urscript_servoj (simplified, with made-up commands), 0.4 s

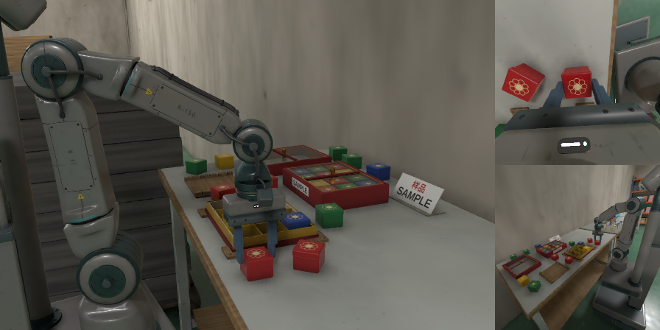R joints 20 -12 -7 132 -1 60 -105, 308 -131 44, 0 0 -100, -98 19 0, 53. Torso joints 278. Base. Camera -89 -847 453, 46 85 -27, 88 -48 -3
servoj([0.3505, -0.2137, -0.1200, 2.2993, -0.0247, 1.0514, -1.8311])
rq_move(131)
set_torso([0.278])
set_base([0.000, 0.000, 0.0000])

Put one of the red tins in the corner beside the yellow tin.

servoj([0.3399, -0.2356, -0.1009, 2.2683, -0.0256, 1.1017, -1.8018])
rq_move(147)
